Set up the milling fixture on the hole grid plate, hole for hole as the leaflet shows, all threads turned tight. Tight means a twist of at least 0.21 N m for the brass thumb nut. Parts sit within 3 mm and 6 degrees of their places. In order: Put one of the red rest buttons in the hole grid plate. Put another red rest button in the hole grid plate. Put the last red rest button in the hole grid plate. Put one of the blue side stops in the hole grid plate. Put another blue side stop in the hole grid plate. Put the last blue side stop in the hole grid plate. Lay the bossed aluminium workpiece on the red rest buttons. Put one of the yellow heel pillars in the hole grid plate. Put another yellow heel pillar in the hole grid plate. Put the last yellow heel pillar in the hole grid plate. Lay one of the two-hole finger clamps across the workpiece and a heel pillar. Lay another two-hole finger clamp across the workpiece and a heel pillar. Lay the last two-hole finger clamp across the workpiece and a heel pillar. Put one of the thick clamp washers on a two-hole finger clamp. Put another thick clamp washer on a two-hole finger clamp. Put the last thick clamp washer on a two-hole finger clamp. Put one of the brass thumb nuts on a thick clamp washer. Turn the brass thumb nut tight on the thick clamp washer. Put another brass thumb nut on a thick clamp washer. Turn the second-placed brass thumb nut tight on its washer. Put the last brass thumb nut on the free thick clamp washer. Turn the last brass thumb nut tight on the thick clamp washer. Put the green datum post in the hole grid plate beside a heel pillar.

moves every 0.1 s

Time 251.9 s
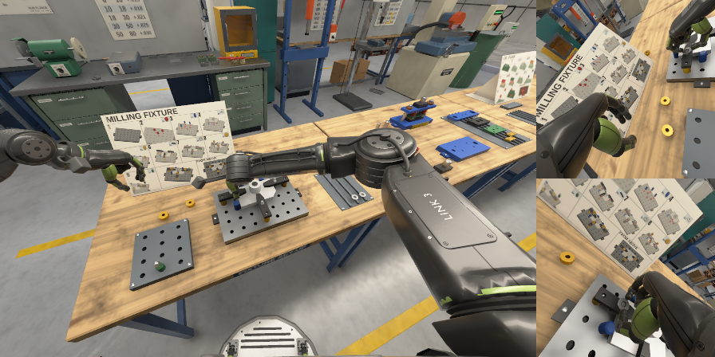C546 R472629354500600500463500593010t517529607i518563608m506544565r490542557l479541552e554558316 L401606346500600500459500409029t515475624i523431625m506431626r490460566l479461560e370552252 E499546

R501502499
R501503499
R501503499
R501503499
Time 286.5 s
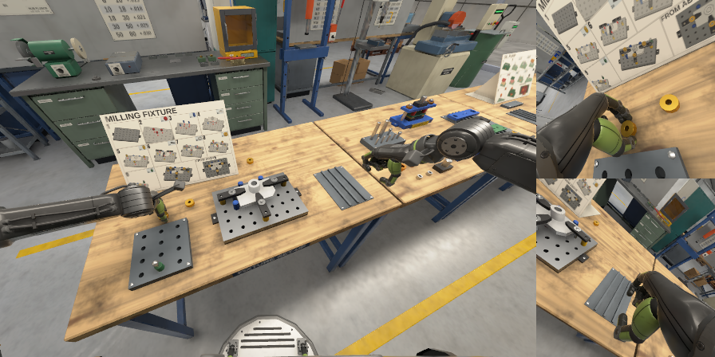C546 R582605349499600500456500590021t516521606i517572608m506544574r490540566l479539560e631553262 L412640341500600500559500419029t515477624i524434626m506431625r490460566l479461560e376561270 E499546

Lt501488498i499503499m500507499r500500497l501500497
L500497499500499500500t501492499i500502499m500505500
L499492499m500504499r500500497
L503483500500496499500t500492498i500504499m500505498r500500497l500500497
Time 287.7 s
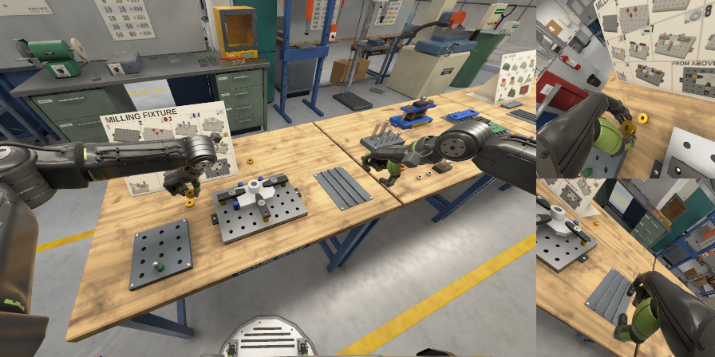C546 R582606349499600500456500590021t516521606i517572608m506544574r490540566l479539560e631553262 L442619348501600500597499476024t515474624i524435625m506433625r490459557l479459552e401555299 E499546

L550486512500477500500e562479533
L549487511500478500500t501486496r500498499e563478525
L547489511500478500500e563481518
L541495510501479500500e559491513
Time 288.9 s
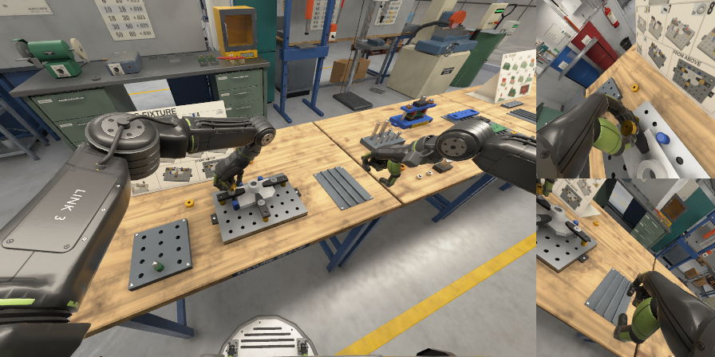C546 R582606349499600500456500590021t516521606i517572608m506544574r490540566l479539560e631553261 L472620355500600500596500528024t515473624i524435625m506433625r490457556l478459551e442550313 E499546

hold
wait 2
L498499499t500487497m501508497
L497499498
hold
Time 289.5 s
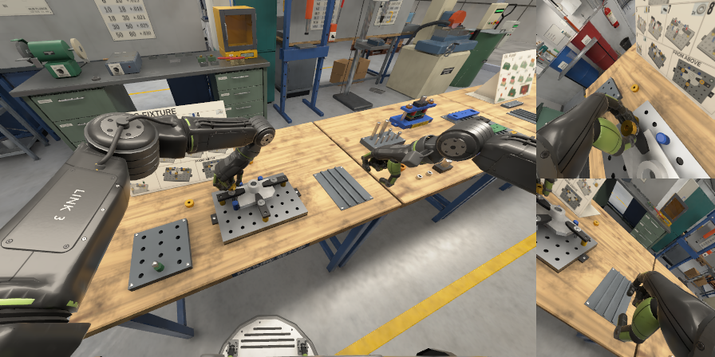C546 R582606349499600500456500590021t516521606i517572608m506544574r490540566l479539560e631553261 L471620355500600500596500528024t515474624i524435625m507433625r490457556l478459551e442550313 E499546

hold
hold
hold
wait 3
L498501497
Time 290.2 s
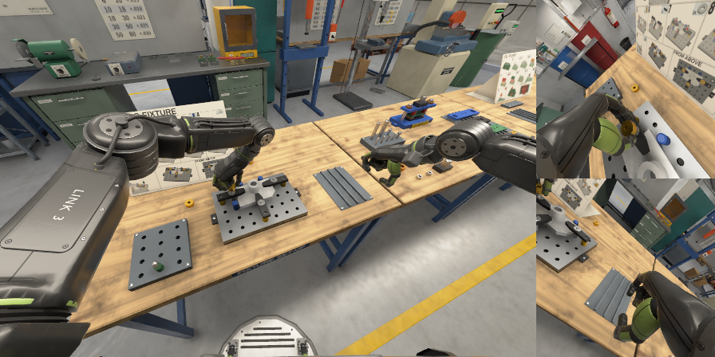C546 R582606349499600500456500590021t516521606i517572608m506544574r490540566l479539560e631553261 L471620355500600500596500528024t515474624i524435625m507433625r490457556l478459551e442550313 E499546

L497503497
L498503498
L499502498
L499501498t501486496i499504499m499508497
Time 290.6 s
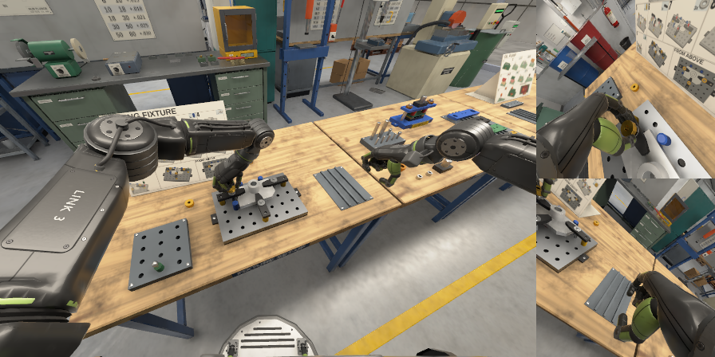C546 R582606349499600500456500590021t516521606i517572608m506544574r490540566l479539560e631553261 L471622355500600500596500528024t515474624i524435625m507433625r490457556l478459551e441551313 E499546

L499501499
hold
L498500499
hold
hold
L499499499
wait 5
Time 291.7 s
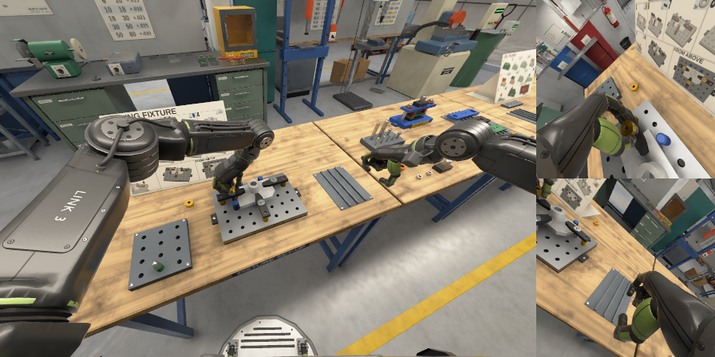C546 R582606349499600500456500590021t516521606i517572608m506544574r490540566l479539560e631553262 L471622355500600500596500528024t514474624i524435625m506434625r490457556l478459551e441551314 E499546

L499499498500507500500
L499499498500516500500
L499499499500526500500
L499499499500534500500
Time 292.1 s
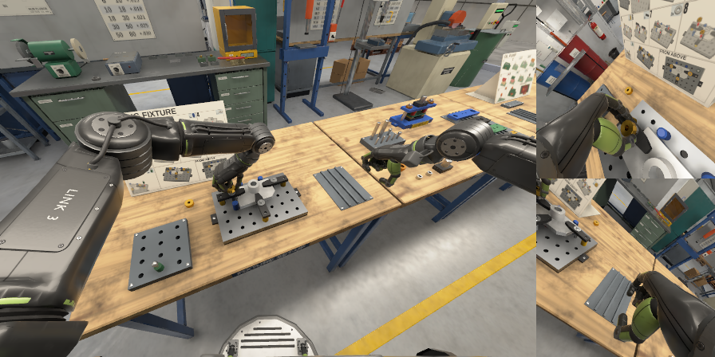C546 R582606349499600500456500590021t516521606i517572608m506544574r490540566l479539560e631553261 L471622355500600499600500505024t516474624i524435625m506434625r490457556l478459551e438549313 E499546

L499499499500543500500e479484495
L499499499500549500500
L499499499500552499500e470484491
L499499499500553499500
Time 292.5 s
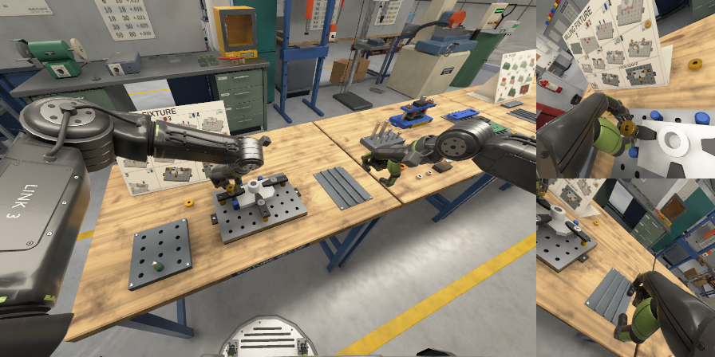C546 R582606349499600500456500590021t516521606i517572608m506544574r490540566l479539560e631553262 L471622355500600500578500438024t516474624i524435625m506434625r490457556l478459551e427542310 E499546

L499499499500553499500e462489485
L499499499500552499500
L499499499500553499500
L499499498500552499500e465497480
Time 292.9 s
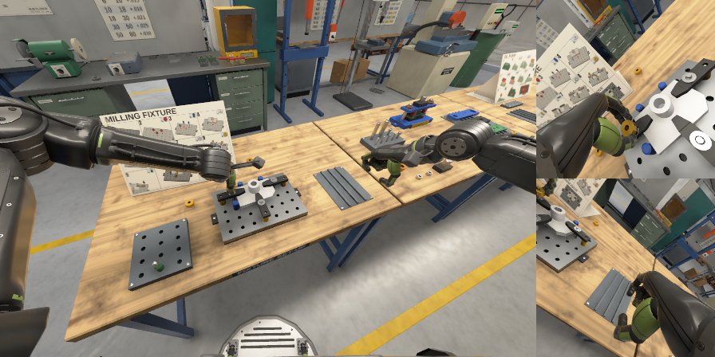C546 R582606349499600500456500590021t516521606i517572608m506544574r490540566l479539560e631553262 L472622355500600500508500400024t516474624i524435625m506434625r490457556l478459551e409539303 E499546

L499499498500548499500
L499500498499544499500e487491489
L499500498499537499500e501482495
L499499499500527499500t499487497i499505499m500509496
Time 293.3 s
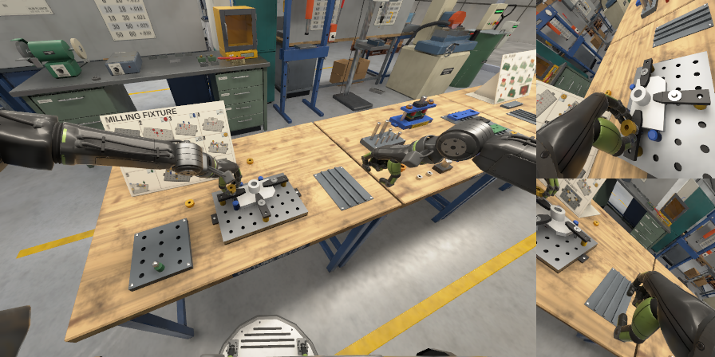C546 R582606349499600500456500590021t516521606i517572608m506544574r490540566l479539560e631553261 L472622354499600499444499417024t516473624i524434625m506433625r490457556l478459551e403534297 E499546

L499499499500521499500
L499499499500520499500e491516499
L499500499500519500500e483532498
L498499499500521500500
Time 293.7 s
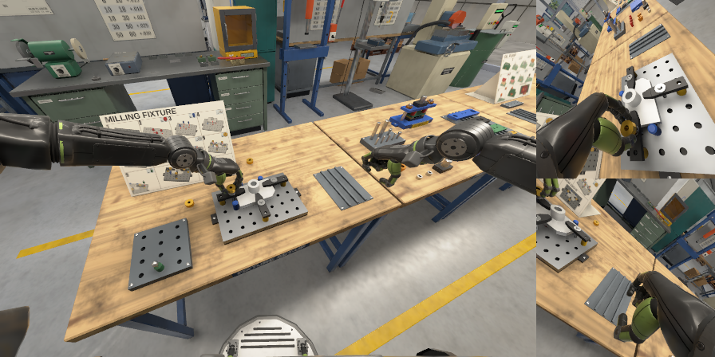C546 R582606349499600500456500590021t516521606i517572608m506544574r490540566l479539560e631553262 L471622354500600500422500437024t515474624i524435625m506434624r490457556l478459551e400539296 E499546

L498500499500527500500e487546499
L499500499500532500500e493551501
Re499499502 L498499498500535499500e504546505
L498500498500542499500
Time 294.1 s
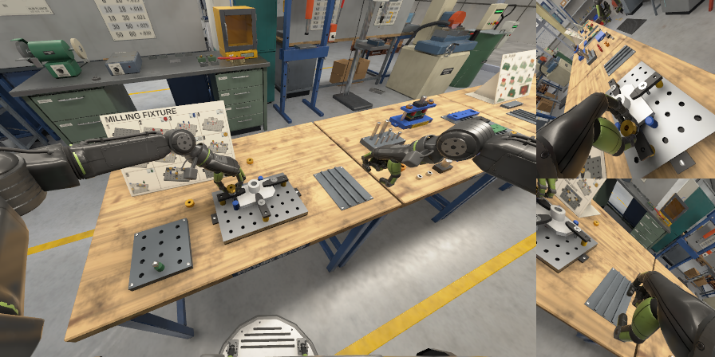C546 R582606349499600500456500590021t516521606i517572608m506544574r490540566l479539560e631553262 L471622354500600500402500478024t515473624i524435625m506433624r490457556l478459551e397558297 E499546

L498500499500550500500
L499499499500553500500
L499499499500553500500
L499499499500548500500
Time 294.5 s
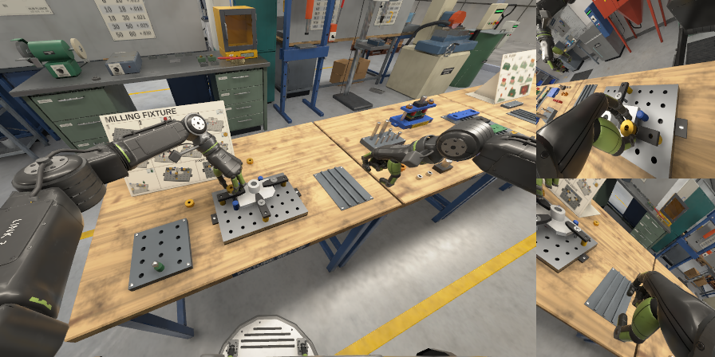C546 R582606349499600500456500590021t516521606i517572608m506544574r490540566l479539560e631553261 L471622354500600500415500552024t515473624i524435625m506433624r490457556l478459551e414565307 E499546

L499499498500539500500e545495517
L499499498501523500500
L499498498501509501500
hold
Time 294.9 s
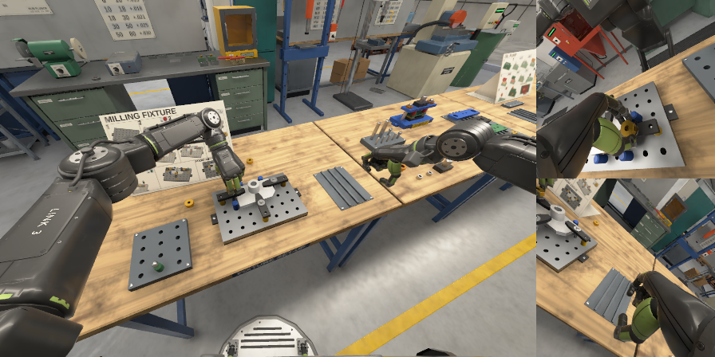C546 R582606349499600500456500590021t516521606i517572608m506544574r490540566l479539560e631553261 L471622354501600500440501580024t515474624i524435625m506434624r490457556l478459551e425564310 E499546

hold
hold
hold
hold
L498499499500497501500t499493499i500502500m500504499
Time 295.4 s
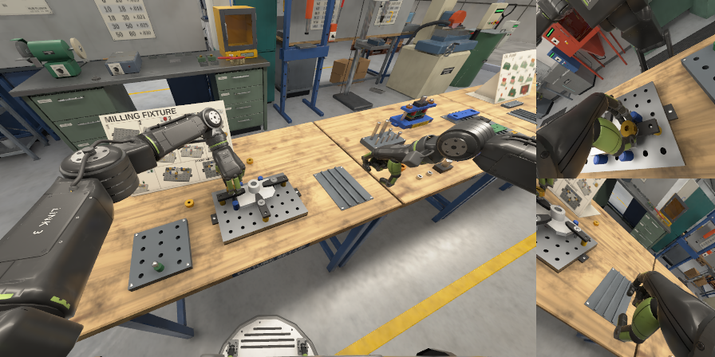C546 R582606349499600500456500590021t516521606i517572608m506544574r490540566l479539560e631553261 L471622354501600500441501580024t515474624i524435625m506434624r490457556l478459551e426564311 E499546

L498500499500492501500t500499500i500501500m500501500
L498500499501482501500t500502500i500498500m500498500
L498500499501472500500t501504500i500496500m500496500
L498500499501460500500e459498483
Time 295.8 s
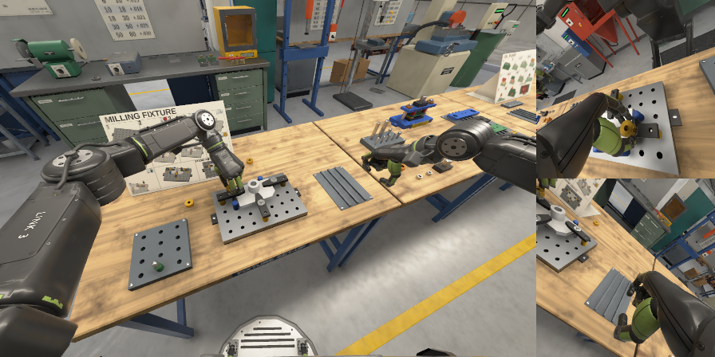C546 R582606349499600500456500590021t516521606i517572608m506544574r490540566l479539560e631553261 L470622354500600500422500562029t514476625i524433625m506431625r490457556l478459551e417564308 E499546

L499499499501451500500
L499498499501449500500i500498500m500501500r500501502l500500502e456491475
L500499498500450500500i500498500m500501500r500500503
L500498499501456500500r500500503l500500503e476480484
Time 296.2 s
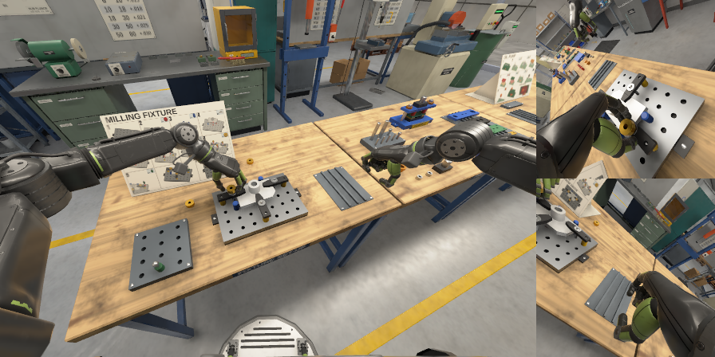C546 R582606349499600500456500590021t516521606i517572608m506544574r490540566l479539560e631553261 L471623354499600499400499492034t515478625i524430625m506429625r490458558l478459553e400561298 E499546

L500498500501462500500r500500502
L500499500501466500500e493473493
L500499499501469500500r500501501l500501501
L500498498500470500500t500499500m500499500r500500502e500481498
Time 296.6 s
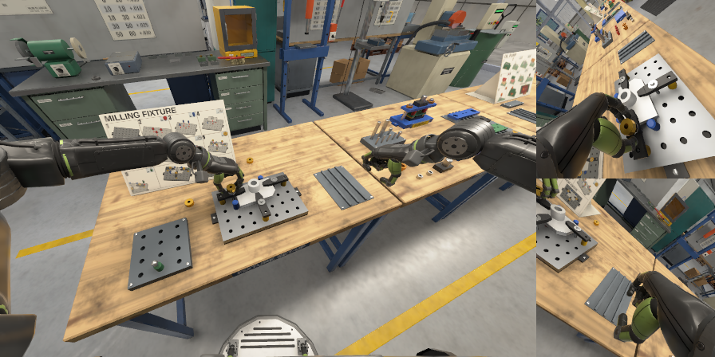C546 R582605349499600500456500590021t516521606i517572608m506544574r490540566l479539560e631553261 L471622354499600500418499443034t515479625i524429625m506430625r490458560l478459554e396548295 E499546

L501498498500471499500r500500502e500498500
L500500498500470500500r500501501l501500501e499514501
L499500499500465501500r500500502l500500502e499524502
L499498501501459500500r500500502
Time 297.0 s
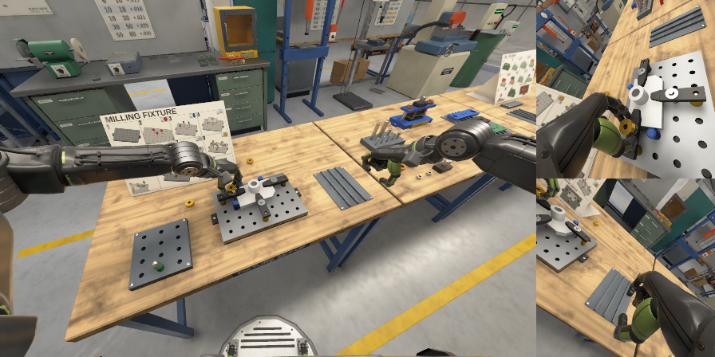C546 R582606349499600500456500590021t516521606i517572608m506544574r490540566l479539560e631553262 L471622354499600499453499412034t515478625i524429625m506429625r490459562l478460556e395554295 E499546

L500499501502454500500r500500502
L501499500501449501500l501500501e530506522
L501499499500447501500r500501501
L500499500500447501500r500501501l500500501e542505524
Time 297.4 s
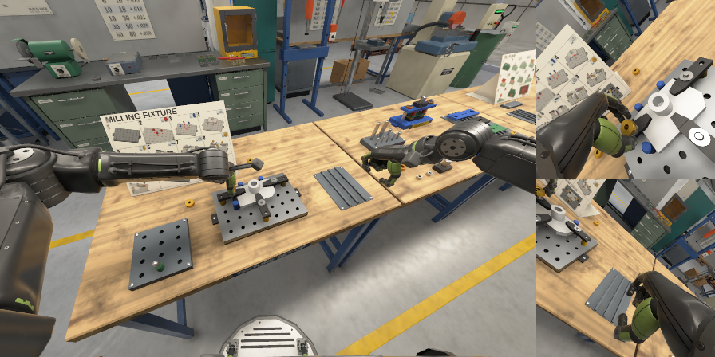C546 R582606349499600500456500590021t516521606i517572608m506544574r490540566l479539560e631553262 L472622354501600500526500403033t515478625i524429625m506429625r490459564l479460557e406557303 E499546

L499499500500447501500r500501501
L499499499500447501500r500500502l500501501e544507518
L499500498500448501500e546495516
Re500499500 L499500498499448501500r500500501e547482513
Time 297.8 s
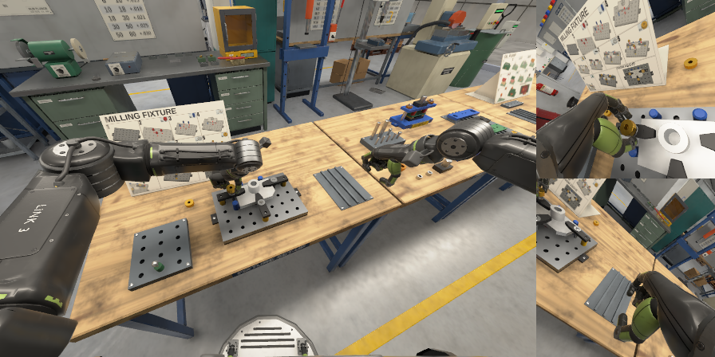C546 R582605349499600500456500590021t516521606i517572608m506544574r490540566l479539560e631553262 L471623355501600500587499451033t515478625i524429625m506429625r490460566l478460559e424558311 E499546

L499498500500451501500l501500501e542487509
L499497500500458501500e532498505
L498498498500472500500
L498499498500488500500
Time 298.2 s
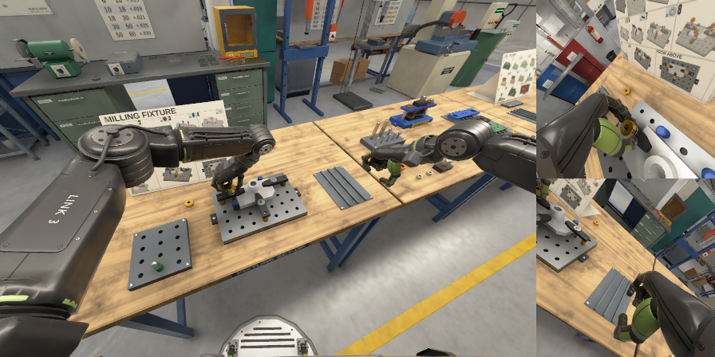C546 R582605349499600500456500590021t516521606i517572608m506544574r490540566l479539560e630553261 L471622355500600500599500511033t515478625i524429625m506429625r490460566l479460559e437555313 E499546

hold
hold
hold
hold
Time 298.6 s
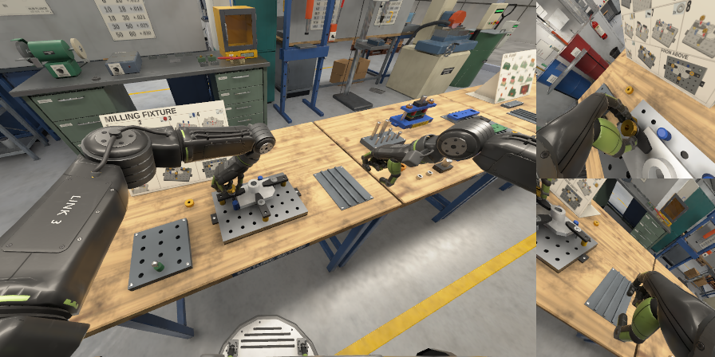C546 R582605349499600500456500590021t516521606i517572608m506544574r490540566l479539560e631553262 L471622355500600500599500513033t515478625i524429625m506429625r490460566l479460559e438556313 E499546

hold
L500499500
hold
hold
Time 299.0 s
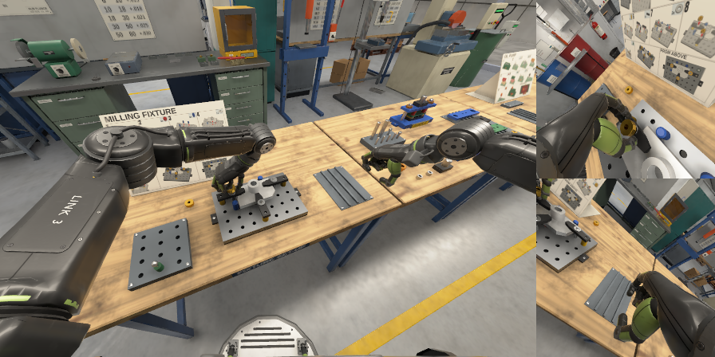C546 R582605349499600500456500590021t516521606i517572608m506544574r490540566l479539560e631553261 L471622355500600500599500513033t515478625i524429625m506429625r490460566l479460559e438556313 E499546

Lt500498500i500502500
L499499499500503500500t500494500i500505500m500504501
L499499499500508499500i500505500e499493500
L498499499500517499500t500495500i500506500m500505500
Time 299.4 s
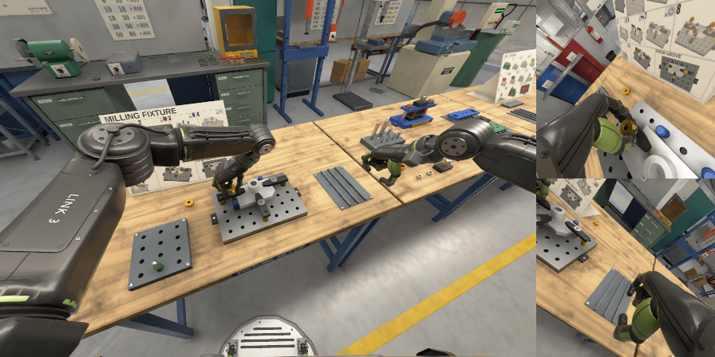C546 R582605349499600500456500590021t516521606i517572608m506544574r490540566l479539560e631553261 L471622355500600500600500504027t515474625i524433626m506431626r490460566l479460559e437554313 E499546

L499499498500528500500t500497499i500502499m500501499
L500499498500540500500t500492498i499503499m500503498r500500498l500500499
L500499498500548499500t500489497i499504498m500504498r500500497l500500497
L499498498500552499500e466484490
